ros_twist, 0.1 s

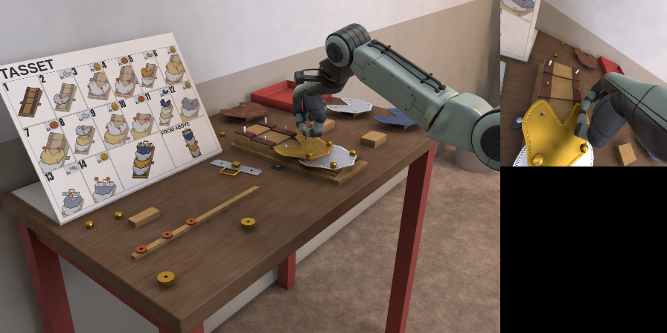R 640 -9 844, 0 0 -100, 93 -37 0, 4, tips 23 38 129, 25 68 131, 8 53 78, -13 50 69. Base. Camera -92 782 1277, 69 -58 -43, -65 -76 -1

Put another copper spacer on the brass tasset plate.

twist: {linear: {x: 0.000, y: 0.000, z: -0.006}, angular: {x: 0.00, y: 0.00, z: 0.00}}
gripper: {position: 0.000}
thumb: {thumb_x: 0.000, thumb_y: 0.000, thumb_z: 0.000}
index: {index_x: 0.000, index_y: 0.000, index_z: 0.000}
middle: {middle_x: 0.000, middle_y: 0.000, middle_z: 0.000}
ring: {ring_x: 0.000, ring_y: 0.000, ring_z: 0.000}
cmd_vel: {linear: {x: 0.000, y: 0.000}, angular: {z: 0.00}}
